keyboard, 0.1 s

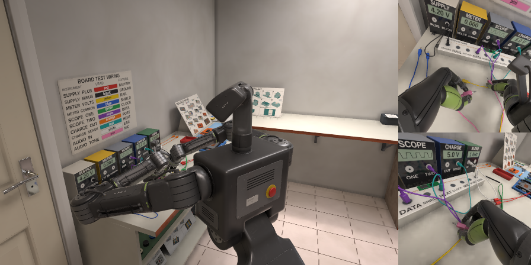R -211 647 1207, -40 91 -2, -6 -1 100, 10, tips 15 29 124, 15 65 125, 7 43 75, -10 40 66, -21 39 60. L -206 576 1055, 33 65 69, 93 -37 -9, 2, tips 17 -34 124, 16 -57 125, 7 -45 64, -10 -43 57, -22 -41 52. Base. Camera 665, -1 32 95, 100 2 0

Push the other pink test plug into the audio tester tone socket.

L> x2
